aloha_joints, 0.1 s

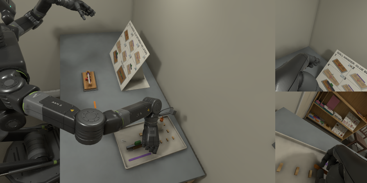R joints 101 59 -107 68 67 -98 128, 500 -574 12, 0 0 -100, -48 -88 0, 0, tips 18 36 106, 19 56 108, 6 44 69, -10 40 61, -21 40 55. L joints 80 55 -31 120 59 -90 106, 542 228 330, 46 -64 -61, -78 -63 7, 96, tips 15 12 123, 21 -106 124, 4 -106 125, -13 -107 122, -28 -104 102. Torso joints 178. Base. Camera 150 -847 818, 44 55 -71, 84 -54 9
[1.396, 0.963, -0.541, 2.102, 1.030, -1.563, 1.855, 1.00, 0.015, 0.012, 0.123, 0.021, -0.106, 0.124, 0.004, -0.106, 0.125, -0.013, -0.107, 0.122, -0.028, -0.104, 0.102, 1.755, 1.037, -1.870, 1.194, 1.175, -1.707, 2.242, 0.00, 0.018, 0.036, 0.106, 0.019, 0.056, 0.108, 0.006, 0.044, 0.069, -0.010, 0.040, 0.061, -0.021, 0.040, 0.055, 0.178, 0.000, 0.000, 0.000]

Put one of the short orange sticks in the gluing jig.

[1.396, 0.963, -0.542, 2.102, 1.030, -1.563, 1.854, 1.00, 0.015, 0.012, 0.123, 0.021, -0.106, 0.124, 0.004, -0.106, 0.125, -0.013, -0.107, 0.122, -0.028, -0.104, 0.102, 1.773, 1.043, -1.861, 1.204, 1.172, -1.731, 2.233, 0.00, 0.019, 0.042, 0.103, 0.020, 0.049, 0.104, 0.006, 0.044, 0.066, -0.010, 0.040, 0.059, -0.020, 0.040, 0.054, 0.178, 0.000, 0.000, 0.000]
